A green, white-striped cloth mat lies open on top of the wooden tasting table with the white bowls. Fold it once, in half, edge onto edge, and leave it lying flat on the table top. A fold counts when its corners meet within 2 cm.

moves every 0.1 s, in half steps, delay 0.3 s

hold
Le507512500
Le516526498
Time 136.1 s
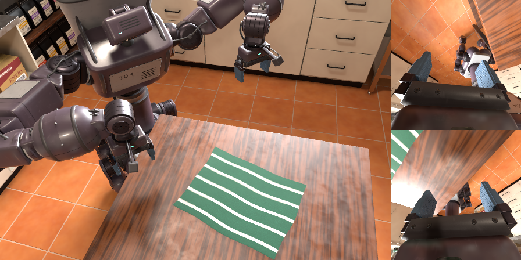C546 R445682393500600500412500453094e361647380 L540671477500600501412500453094e562616560

Le519534496
Le517530497
Le512524496
Le509518497
hold
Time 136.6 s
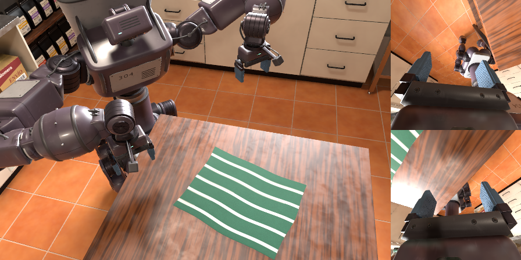C546 R446682393500600500412500453094e361647380 L540671477500600501412500453094e564620560

Le507512497
hold
hold
Le504508498
hold
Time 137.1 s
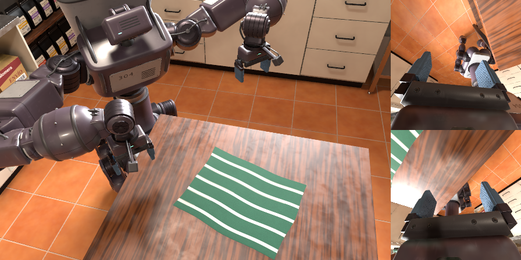C546 R445681393500600500412500453094e361647380 L540671477500600501412500453094e566625559

hold
Le504508498
hold
hold
hold
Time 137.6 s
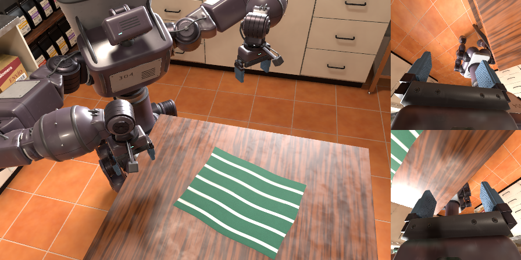C546 R445682393500600500412500453094e361647380 L540671477500600501412500453094e567627559

hold
hold
Le504506498
hold
hold
hold
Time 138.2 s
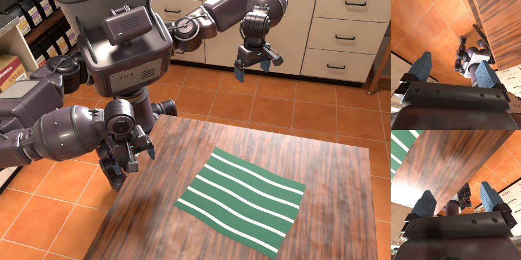C546 R445682393500600500412500453094e361647380 L540671477500600501412500453094e568627559

hold
hold
hold
Le506506499
hold
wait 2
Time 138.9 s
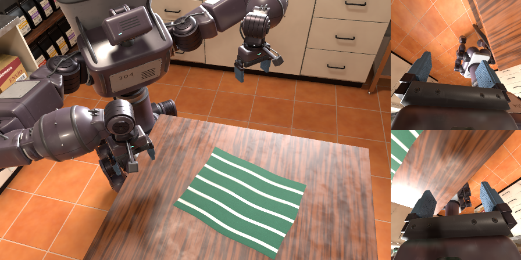C546 R445682393500600500412500453094e361647380 L540671477500600501412500453094e568628559

hold
hold
Le506506499
hold
hold
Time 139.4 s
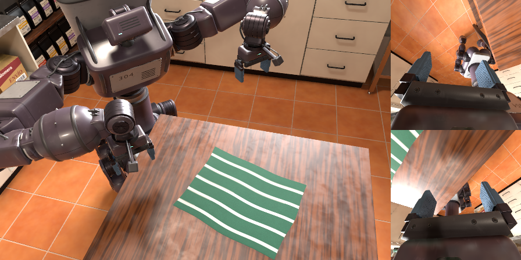C546 R445682393500600500412500453094e361647380 L540671477500600501412500453094e568629558

hold
hold
hold
hold
R507502500500498500494 L502504487500498500494
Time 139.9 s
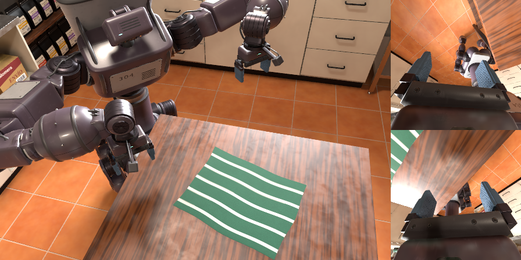C546 R445681393500600500412500453094e361647380 L540671477500600501412500453094e569630558

R513504502500496500500 L503508468500496500500
R528510502500492500500 L506516438500492500500
R537514503500490500500 L509520416500490500500
R544514503500488500500 L510524403500488500500
R545514504500486500500 L508524399500486500500
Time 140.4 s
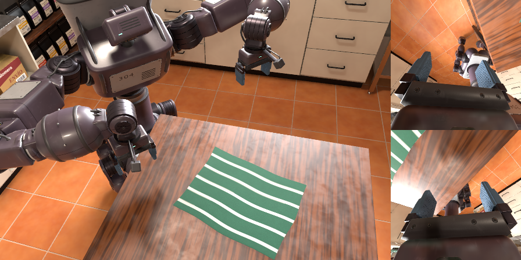C546 R447682393500600500413500451088e362648380 L540672473500600501413500451094e570629555

R547514505500486500500 L509524397498486499500e508494399
R547516505500486500500 L510526396498486499500e501496399
R547516505500486500500 L510524396497486501500e498502404
R545516504498486499500 L510526396497486501500e493506403
R545516504500486500500 L509526397498486499500
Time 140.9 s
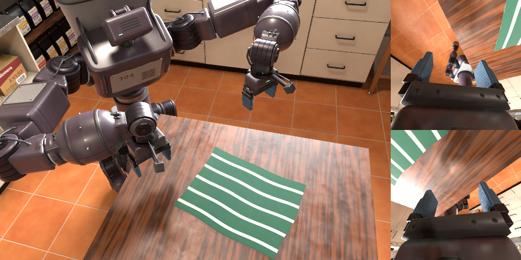C546 R459686394499600500419500442088e374651378 L543678447500600501419501441088e573628530

R545516504501486498500 L510526396498486499500
R547516505501486498500 L510524396498486499500
R546514507500486500500 L510524396498486499500
R545514504500486500500 L510522396498488499500e469518407
R547516503498486499500 L510524396500488500500e463516409
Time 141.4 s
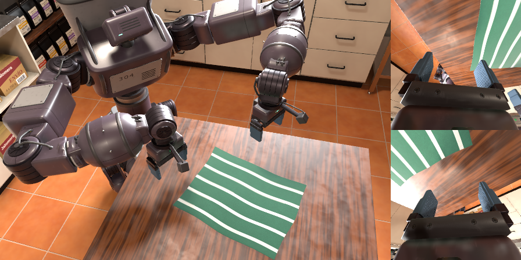C546 R471690395500600501427500432088e386654378 L545685420500600501427500431088e571629505

R545516504498488499500 L509526397500486500500e458520409
R546516507500488500500 L509526397498486499500e453526410
R547516505500486500500 L512526397498486499500e445532410
R547514503500486500500 L512522397497486501500
R541512504500488500500 L509520405498488499500
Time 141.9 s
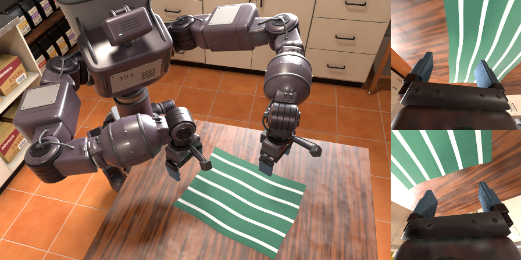C546 R483694397500600500436500423088e398656379 L548691394500600501436501423088e563634481

R538514504500488500500 L508522414498488499500
R531512504501490498500 L507518430498490499500
R522508503499494497500 L507512451498494499500
R512502501498496499500 L504504473
L502500489
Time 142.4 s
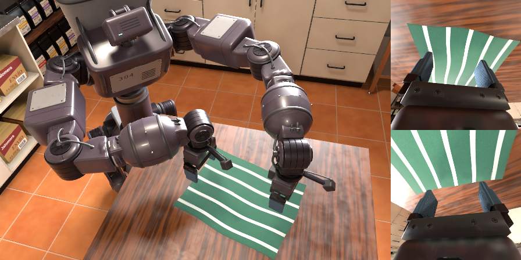C546 R494698397499600500445500416088e409658382 L550698369500600501445500416088e546644457

hold
L503502499500498500500
hold
L500500500
hold
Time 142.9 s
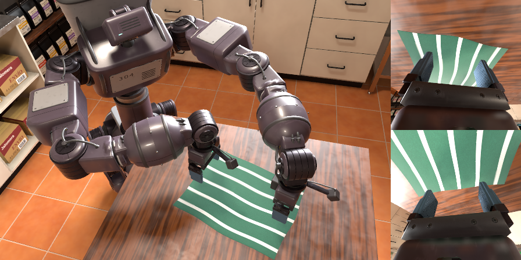C546 R496699398500600500447500415088e411659383 L551698364500600500447500415088e537648450

R500506500 L500506500
R500518500 L498516499
R500534500 L498534499
R499546497 L501546498
R499548497 L501548498
R500542500 L500542500
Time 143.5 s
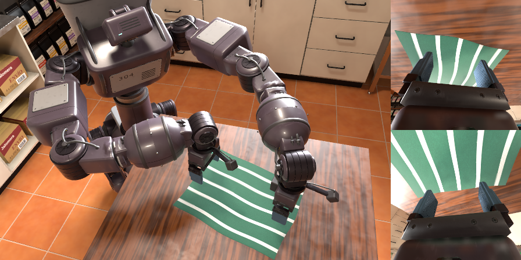C546 R496702398500600500447500415088e411661383 L550702364500600500447500415088e537650450

R500534500 L500532500
R500526500 L500524500
R500518500 L500518500
R500512500 L500516500
L500516500
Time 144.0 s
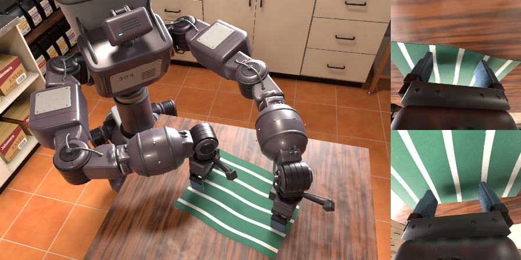C546 R496712397500600500447500415088e411665383 L551711364500600500447500415088e537655449

R500510500
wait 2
R500510500500500500490 L500512500502500501490
R500508500500500500490 L500508500502500501490
R500508500500500500490 L500508500499500502490
R500508500500500500490
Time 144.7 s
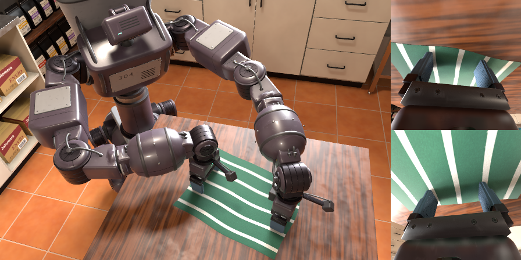C546 R496712397500600500447500415088e411666383 L551711364501600500447500415088e535656448

R500508500500500500490
R500508500500500500490 L499508497500500500490
R500508500500500500490 L499508497500500500490
R501508498500500500490 L499508497499500502490
R501508498500500500490 L500508500499500502490
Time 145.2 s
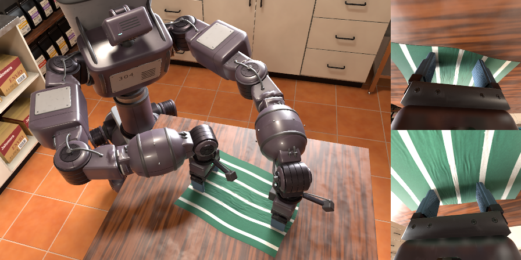C546 R496712398500600500447500415075e411666383 L551711364500600500447500415079e536655449

R501508498500500500490 L502508501502500501490
L501508498502500501490
L499508497500500500490
R501506498 L501506498500500500490
R499504497 L502504501500500500490
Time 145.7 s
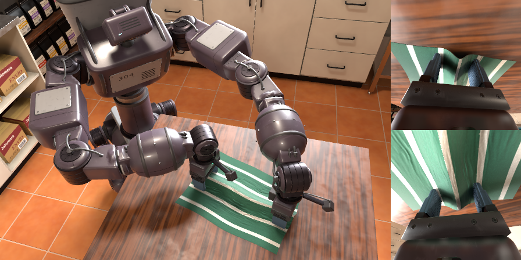C546 R496712398500600500447500415069e411666383 L551711364500600500447500415054e537655449

R498500499 L501500498500500500490
R500498500500500500490 L502496501500500500490
R500496500500500500490 L500496500500500500490
R500496500500500500460 L500496500499498502470
R500500500500500500460
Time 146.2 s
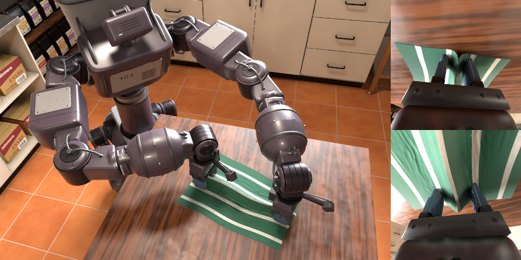C546 R496712398500600500447500415049e411666383 L551711364501600500447500415030e537655449

R500504500502500501465
hold
hold
hold
hold
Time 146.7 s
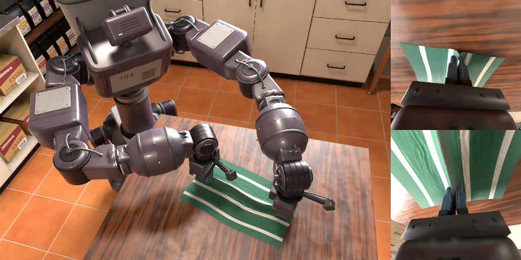C546 R496711397500600500447500415003e411666383 L551710364500600499448499415003e537654449

R500504500
R500506500
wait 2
R500498500 L500496500
R500486500 L500484500
R499462494497498501500 L500462500499498502500
R495440489493494503500 L501440503495496504500
R488426482488488507500 L501426506489490505500
R484424474484484509500 L503424507484484509500
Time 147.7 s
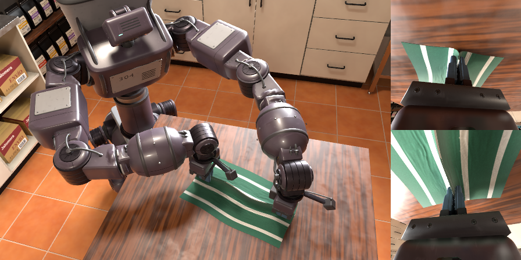C546 R496710397500600500447500415003e411665383 L551708364500600500448500415003e537654449

R484428467480482511500 L502428504480482511500
R484434467478482511500 L502434504478482511500
R485444465476482510500e495434504 L501444506476480510500e543466546
R485454465474480509500e492430504 L502454504474480509500e541470550
R487464462474478509500e489444505 L501466506474480509500
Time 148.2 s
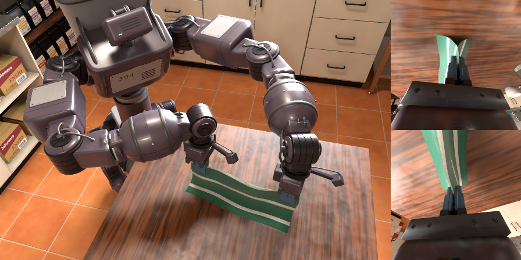C546 R493691391494599487459486410003e411653383 L551689365494599487458486410003e545644456

R487476459474478509500 L500476507474478509500
R488486458477478506500 L499486509477476509500
R488492458479476505500 L499492509479478505500
R489496466486482503500 L497496508486482503500
R495498479492488502500 L499498504492488502500
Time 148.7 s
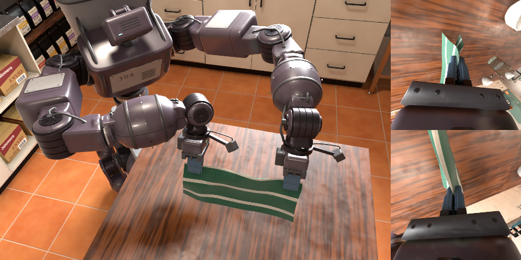C546 R489681382491593464478463410003e409638384 L551679367492593464478463410003e555637469

R498500489494494501500 L502500501496494502500
R501502496
hold
hold
hold
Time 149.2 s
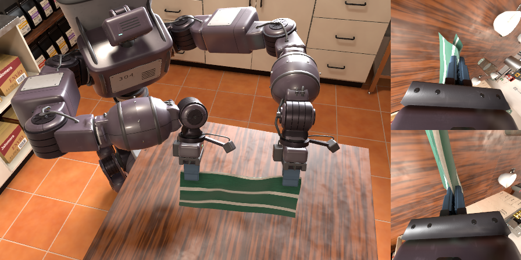C546 R487680375494589454489453412003e405637383 L551678368494589454489454412003e560636476

hold
R500500500
hold
R500498500
hold
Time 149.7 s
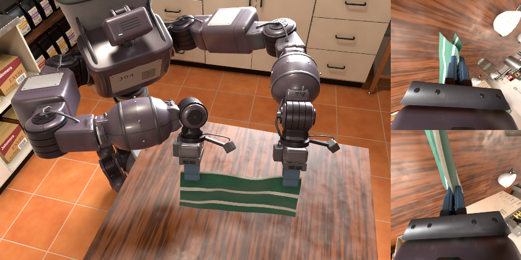C546 R487680375494589454489454412003e405637383 L551678368494589454489454412003e560636476

hold
hold
hold
hold
hold
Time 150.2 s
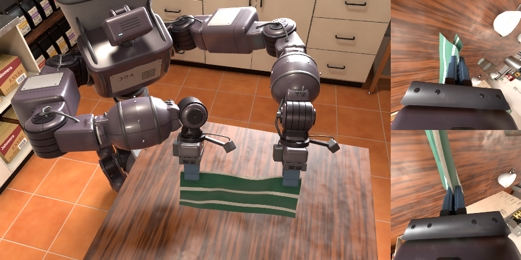C546 R487680375494589454489454412003e405636383 L551678368494589454489454412003e560636476

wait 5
R501506506 L500504507497498501500
R503510514497500501500 L502510516496498499500
R504520527492500502500 L504520527493500500500
R504524534489500502500 L506526533490500500500
R505532542486500503500e522486510 L506532541486500503500
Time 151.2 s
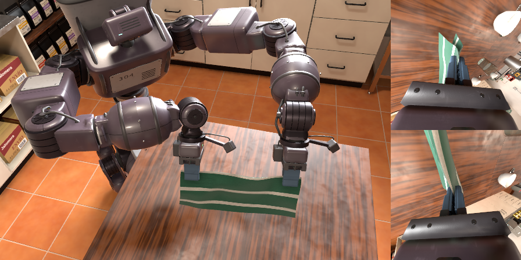C546 R487680376494589454489454412003e405637383 L551679368494589454490454412003e561636476

R506534545484500502500e529478515 L507534543483500503500
R508534549480500501500 L508536549481500504500
R507536551477500501500e545490519 L507536551479500503500
R507540551475500505500e555482526 L507538551476500503500
R507536551475500505500e561474534 L507538551473500504500
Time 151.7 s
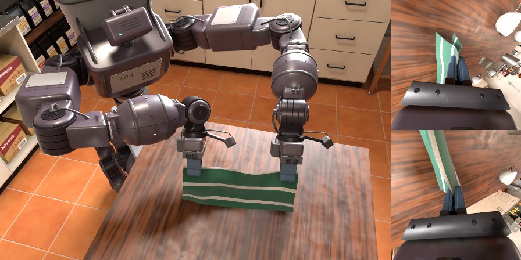C546 R488687385493583445490445417003e410635385 L552685377494583445490445417003e567638488

R507536551476500503500e563478538 L507536551473502504500
R506538548477500501500e564478544 L505538547477502501500
R505542542479500503500e566486545 L504544544482500502500
R506540541482500502500e562488547 L505542539483500503500
R503536538486500503500e556490545 L504536537486500503500
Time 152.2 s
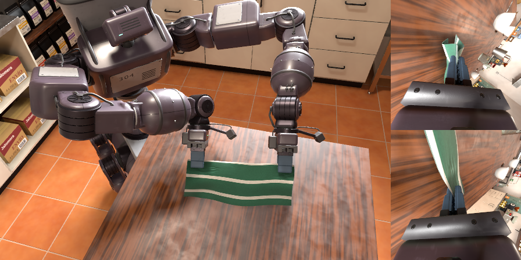C546 R490696398491570429492428431003e424631392 L554695390492569428492428431003e575642506

R504526534490500500500e543496536 L503524531487500501500
R502520528494500501500 L502520528
R503514521497500501515 L503514521497500501515
R502508516e514500512 L502508516
R502504511e510490514 L502504511
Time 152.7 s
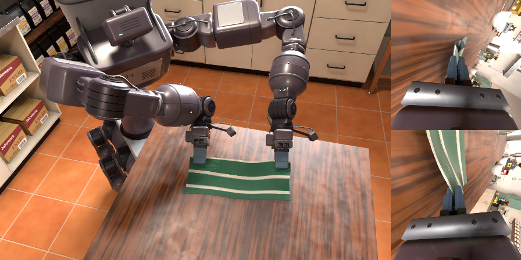C546 R491705408491558419493419442003e439628404 L555704401491558419493419442003e577648517

hold
R501502503
hold
hold
hold
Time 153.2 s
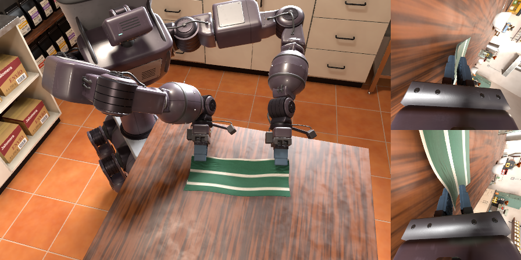C546 R492707411491557418493418443018e443628407 L555706404490557419494418443017e578648521

hold
hold
hold
hold
R501496506 L500496507
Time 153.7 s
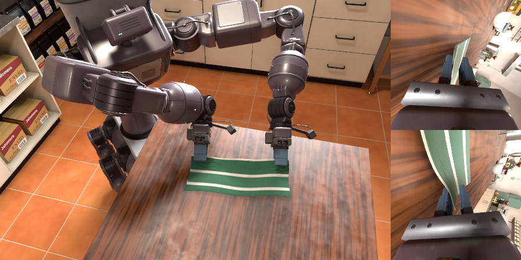C546 R492708412490557418493418443018e443628407 L555706404490557419493418443018e578649521

R500492514 L502494516
R504490527e514480522 L504490527
R505486535502500501527e521466536 L504484534500500500527
R505476539504500501500e515464532 L506476538503500499500
R501466534508500498540 L507468536508500498540
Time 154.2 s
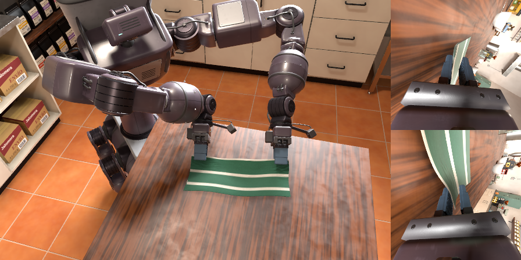C546 R492707413490557418493418443018e443628407 L555706406490557419493418443018e578648522

R495454521516500498540 L510454528516500498538
R487444505521500497540 L516444523521500497540
R472444481524500497540 L527442521527500496526
R457450461527500496540 L540450520527500496525
R449456446527500496536 L548456515526500498500
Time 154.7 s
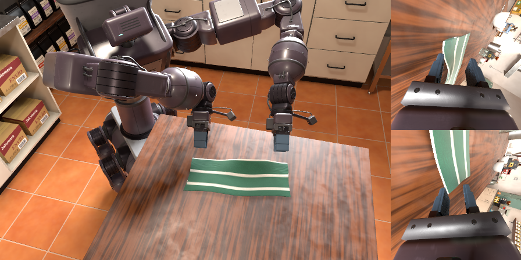C546 R492700421491562422493422438039e444620412 L557699414491562422493421439055e577641530

R448460445526500498500 L548460515526500498500e496480499
R456468458520500499500 L537466513520500499500
R470476473513500499500 L525476510514500497500
R487490487 L515494506
hold
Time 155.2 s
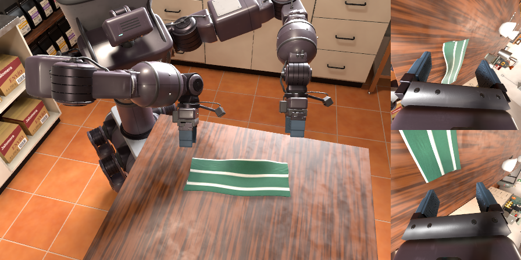C546 R482687412493578438491438422086e421611399 L567686419493578438491438422094e575635533

hold
R499498502
L500498500
hold
hold
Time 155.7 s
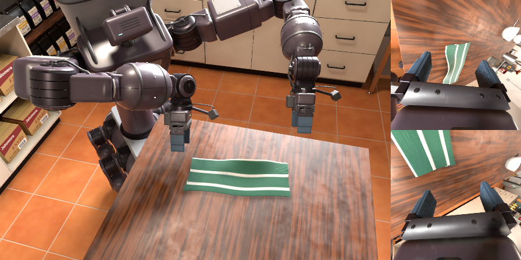C546 R478684408493582443491442419094e413610396 L570683420493582443490443419094e575633533

L501500498
L500500500
hold
hold
hold
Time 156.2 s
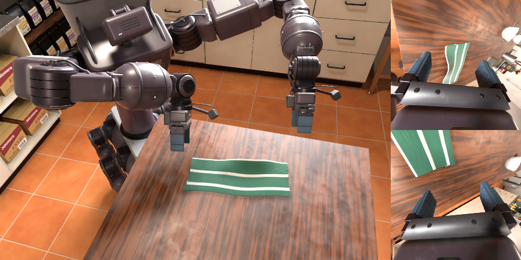C546 R478684408493582443490442419094e413610396 L571683420493582443490442419094e575633533

L488504492
L472508484
L450518471
L432522461
L422526454
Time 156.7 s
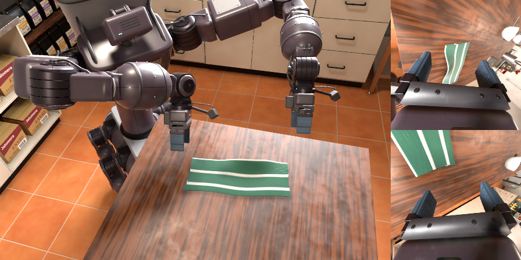C546 R478684408493582443490442419094e413610396 L569683419493582443490442419094e575633532

L417526451e497502433
L416528450e493500425
L416528450
L421530456
L433530464
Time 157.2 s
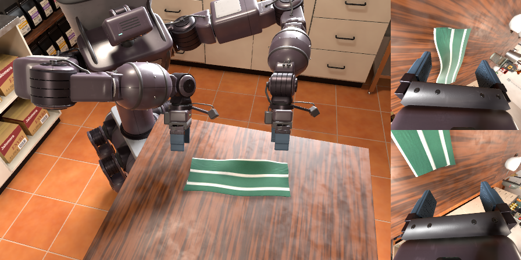C546 R478684408493582443491442419094e413610396 L551690409494582443490443419094e575635519

L455532474
L475534483
L490534493
L498532499
L500526500e501504496
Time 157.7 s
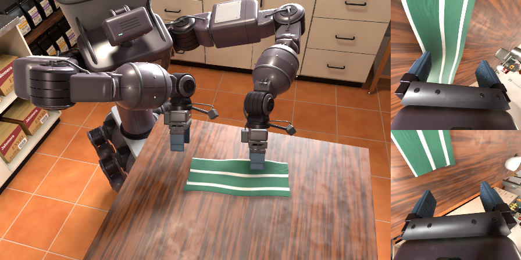C546 R478684408493582443490442419094e413610396 L534698399494582443490443419094e573638502

L500516500
L500508500
hold
hold
L500506500
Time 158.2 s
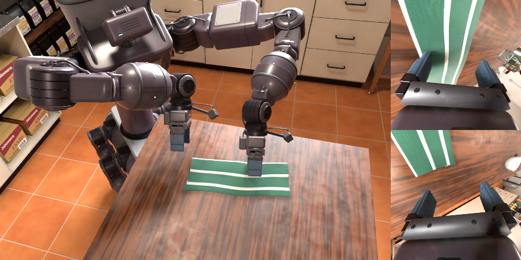C546 R478684408493582443490442419094e413610396 L534703399494582443490443419094e573640500

L500504500
L500496500
L502484501
L508462506499500502500
L517442511
L536436522
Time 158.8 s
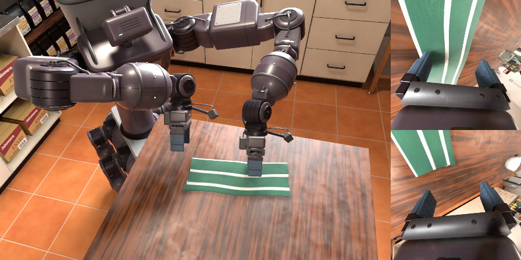C546 R478684408493582443491442419094e413611395 L534703399494582443490443418094e573640500

L553440532
L568446539
L566450538e505480564
L553460529
L535474519
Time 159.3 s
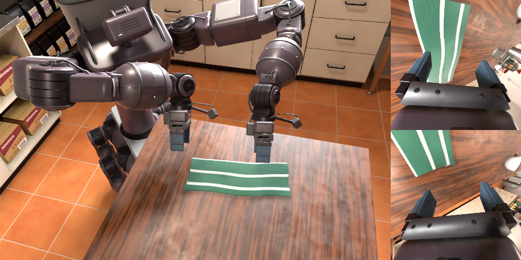C546 R478684408493582443490442419094e413610396 L540690403493582443491442419094e574635509

L516490508
L506498502
hold
hold
hold
